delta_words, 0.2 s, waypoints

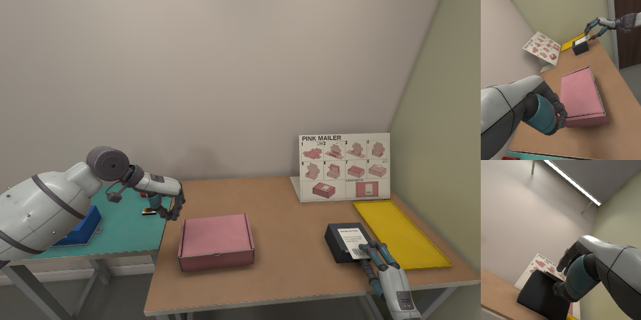R 385 604 406, -5 29 95, -2 -96 29, 26, tips 21 35 153, 30 81 155, 6 82 154. L -222 520 494, 0 100 0, -89 0 -47, 0, tips 21 -49 152, 30 -64 155, 6 -63 154. Base. Head 9 32. Camera 686, 0 53 85, 100 0 0

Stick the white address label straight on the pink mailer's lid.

R away 1 tipaway 0 close 1t500499500i501499500m500500500 L right 0t500498499i499502499m500500500 B500500500
